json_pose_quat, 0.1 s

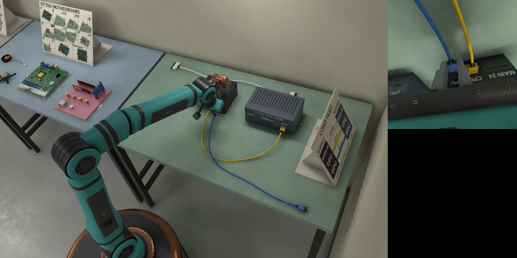R 731 112 52, 27 13 -95, -43 90 0, 20. Base. Camera 200 -759 1227, 27 57 -78, 80 -58 -15
{"arm": {"position": [0.731, 0.112, 0.052], "rotation": [0.149, -0.216, 0.964, 0.033], "gripper": 0.020}, "base": [0.000, 0.000, 0.000]}

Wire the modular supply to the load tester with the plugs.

{"arm": {"position": [0.740, 0.116, 0.047], "gripper": 0.000}}
